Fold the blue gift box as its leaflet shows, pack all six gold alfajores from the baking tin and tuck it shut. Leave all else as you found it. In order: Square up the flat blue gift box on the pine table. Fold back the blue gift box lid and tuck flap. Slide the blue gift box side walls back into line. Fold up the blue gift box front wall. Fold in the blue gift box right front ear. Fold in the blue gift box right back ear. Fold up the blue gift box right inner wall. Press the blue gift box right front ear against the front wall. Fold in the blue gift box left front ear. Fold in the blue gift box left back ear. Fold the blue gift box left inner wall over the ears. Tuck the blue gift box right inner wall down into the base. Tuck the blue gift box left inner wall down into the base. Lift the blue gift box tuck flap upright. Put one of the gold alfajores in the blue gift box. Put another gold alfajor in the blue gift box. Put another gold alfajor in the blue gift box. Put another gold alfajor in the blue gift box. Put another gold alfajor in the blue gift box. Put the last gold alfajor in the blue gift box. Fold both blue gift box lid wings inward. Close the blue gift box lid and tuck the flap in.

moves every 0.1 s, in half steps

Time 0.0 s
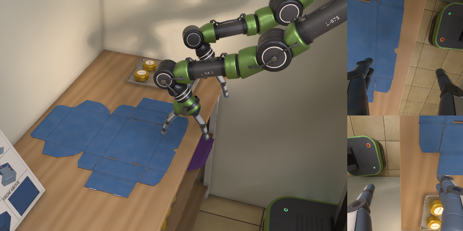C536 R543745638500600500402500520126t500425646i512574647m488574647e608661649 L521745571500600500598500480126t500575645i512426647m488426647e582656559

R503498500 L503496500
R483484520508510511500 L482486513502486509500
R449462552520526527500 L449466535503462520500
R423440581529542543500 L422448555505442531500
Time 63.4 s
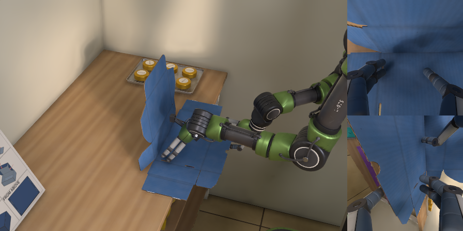C536 R556763592428558537448418526060t500460645i512538646m488538647e666705608 L510765574450585517538504593078t500547645i512452647m488452646e605704507

R482436509487508490500 Lt500503501
R471430514483514487500t500502500
R457436522477524489500 Lt500504501
R444446529470534490500t500506500
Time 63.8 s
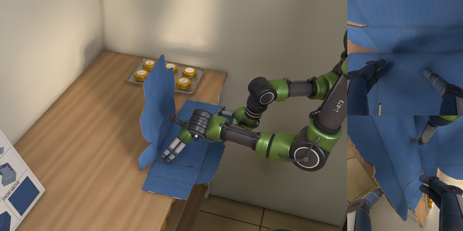C536 R553753594434566537446425537065t500455646i512538646m488538647e662706606 L510765574450585517538503593078t500547645i512452647m488452646e605704507

R433460534465542493500t500508500 Lm500500501
R426476537462546496500t500510500 Lt500505501
R426496537463546497500t500510500
R430512537466544495500t500510499 Lt500505501
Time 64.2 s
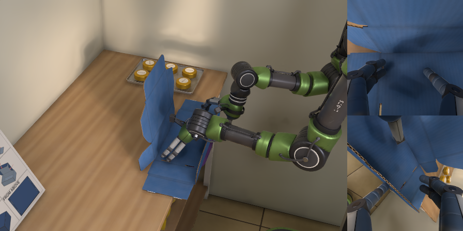C536 R543749600446576537455437564063t500458646i512538646m488538647e649706603 L510765574450585517537503593079t500548645i512452647m488453646e605704507

R444518529474536495500t500510499 Lt500505501m500499501
R458520521482526496500
R472520513488518497500t500507500
R481520511492514499500 Lm500498501
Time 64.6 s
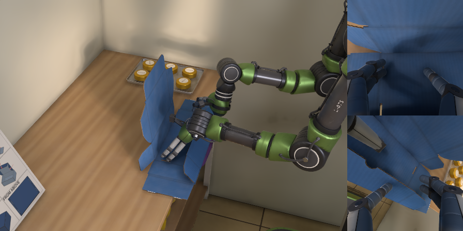C536 R536752603455582535465448578056t500464645i512538646m488538647e640705603 L510765574450585517537503593079t500548646i512452647m488453647e605704507

R486514508t500503500 Lt500505500
Rt500502500 Lt500506500
Rt500501500 Lm500497500
R488508507501502502500t500500501
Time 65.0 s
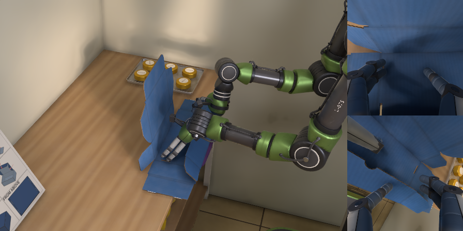C536 R536753603457584534467451580056t500465645i512538646m488538647e639705603 L510765574450585517537504593079t500548646i512452647m488453647e605704507

R489508506t500499501
Rt500498501
Rt500498501
R489510506 Lm500496500
R486510505t500497502 Lt500507499
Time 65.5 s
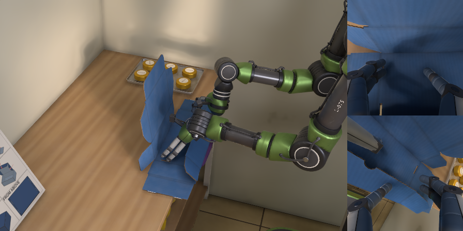C536 R536753604457584534467451581057t500464645i512538646m488538647e639705603 L510765574450585517537503593079t500548646i512452647m488453647e605704507

R485512506t500497502
R482514506501500502500t500496502
R482514506 Lm500496500
R482516506t500496501 Lt500508500
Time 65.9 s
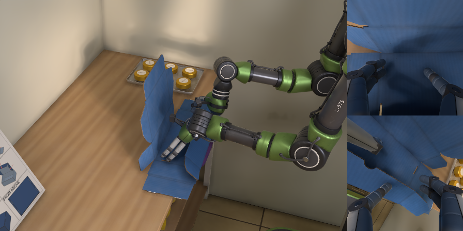C536 R535753604458585533466452581058t500463646i512538646m488538647e638705603 L510765574449585516537504593079t500548645i512452647m488453647e605704507

R482516506502502503500 Lm500495500
Rt500496501
hold
Rt500496501
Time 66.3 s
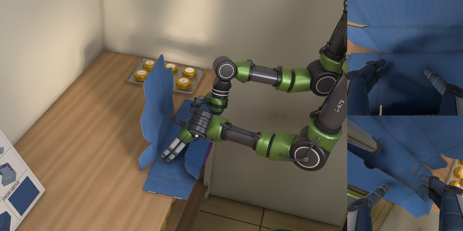C536 R535753604458585532465452580059t500462645i512538646m488538647e637704603 L510765574449585517537504593079t500548645i512452647m488453647e605704507

hold
hold
Rt500496501 Lt500509500m500494500
Lm500494499
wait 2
Rt500495502
hold
Lm500494500
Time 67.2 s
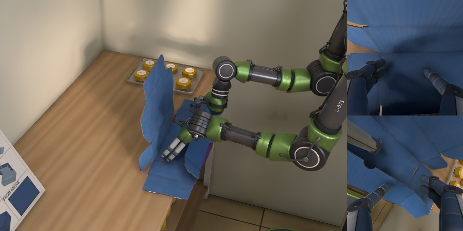C536 R535753604458585532465452580059t500461646i512538646m488538647e637704603 L510765574450585517537503593079t500548645i512452647m488452646e605704507

hold
Rt500495501 Lt500510500
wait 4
Rt500495500 Lt500510499
Lm500493500
hold
Lm500493501
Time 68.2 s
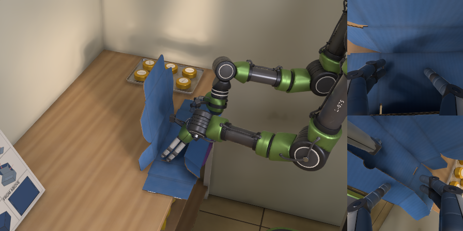C536 R534753605458585532465452580060t500461645i512538646m488538647e637704603 L510765574450585517537503593080t500549645i512452647m488452646e605704507

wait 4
Lt500508500
hold
Rt500496502
hold
Lt500507500
Lm500493499
hold
hold
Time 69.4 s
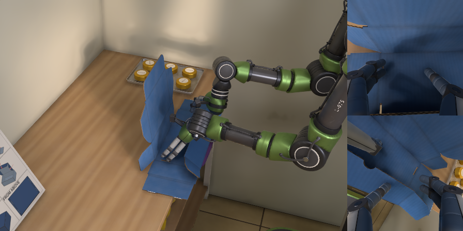C536 R534753605458585532465452580060t500461646i512538646m488538647e637704603 L510765574450585517537504593081t500550645i512452647m488452647e605704507

hold
Lt500506500
Rt500495501
hold
hold
hold
Rt500495500 Lt500506500
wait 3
Lt500505500
R499502496508496507500
R521484485518482511500
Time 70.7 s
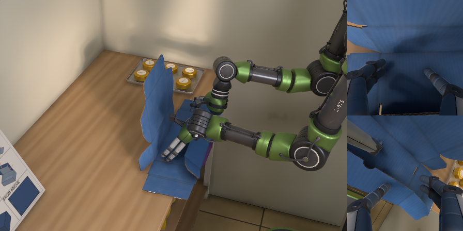C536 R534753604456584533464450579060t500460645i512538646m488538647e637705603 L510765574450585517537503593081t500550645i512452647m488451646e605704507

R543474474527468513500t500496501
R562472466533460511500t500497501
R569478466533460508500t500499501
R569486469532462506500t500501500
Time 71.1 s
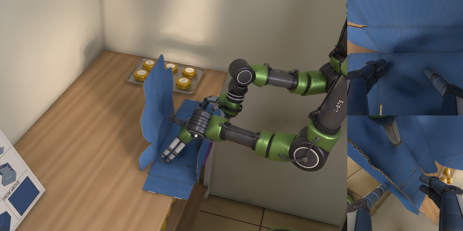C536 R544748599443574535452435559064t500457646i512538646m488538647e649706603 L510765574450585517537503593081t500550645i512452647m488452646e605704507

R554492475525472504500t500503500 Lt500504501
Rt500504499
R511498494 Lm500494501
Lt500504500
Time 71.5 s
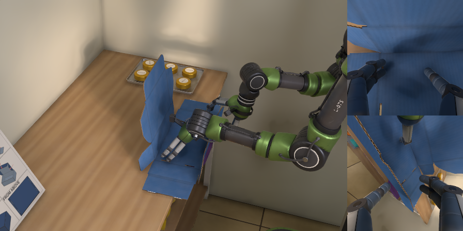C536 R549747597439571536448430549060t500460646i512538646m488538647e657706604 L510765574450585517537503593081t500550646i512452647m488452646e605704507

hold
hold
hold
Lm500494500
R497504500
